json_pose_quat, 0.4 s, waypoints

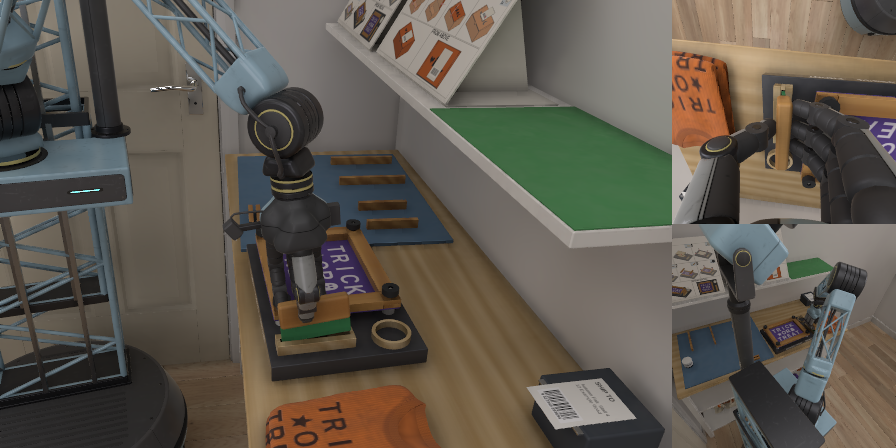R 612 456 111, 8 8 -99, -99 12 -7, 15, tips 0 -20 175, 30 17 178, 0 17 177, -30 17 178. Base. Camera 1329 225 621, -83 32 -45, 34 94 4
{"arm": {"position": [0.612, 0.456, 0.111], "rotation": [0.056, -0.664, 0.746, 0.001], "gripper": 0.015, "thumb": [0.000, -0.020, 0.175], "index": [0.030, 0.017, 0.178], "middle": [0.000, 0.017, 0.177], "ring": [-0.030, 0.017, 0.178]}, "base": [0.000, 0.000, 0.000]}

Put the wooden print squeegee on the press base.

{"arm": {"position": [0.619, 0.456, 0.107], "rotation": [0.008, -0.663, 0.748, 0.024], "gripper": 0.001, "thumb": [0.000, -0.005, 0.170], "index": [0.030, 0.008, 0.174], "middle": [0.000, 0.009, 0.174], "ring": [-0.030, 0.008, 0.174]}}
